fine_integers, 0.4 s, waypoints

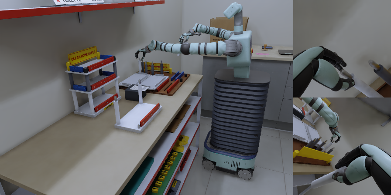R 527 -133 1126, 30 29 -91, 65 64 41, 11, tips 12 26 105, 18 46 105, 4 54 106. L 816 197 1042, 40 1 -91, -91 -1 -41, 32, tips 13 -17 105, 17 -61 105, 3 -62 106. Base. Camera -102 1886 1507, 42 -81 -40, -90 -44 -5
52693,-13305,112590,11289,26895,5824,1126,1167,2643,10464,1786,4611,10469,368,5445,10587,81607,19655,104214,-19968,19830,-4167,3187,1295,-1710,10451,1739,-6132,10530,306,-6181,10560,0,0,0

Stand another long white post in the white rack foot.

52703,-13284,112609,11287,26891,5834,54,1147,3176,10341,1791,4666,10490,391,4936,10414,81679,19576,100826,-19972,19824,-4184,3182,1287,-1718,10451,1736,-6147,10533,310,-6233,10555,7,-23,-1
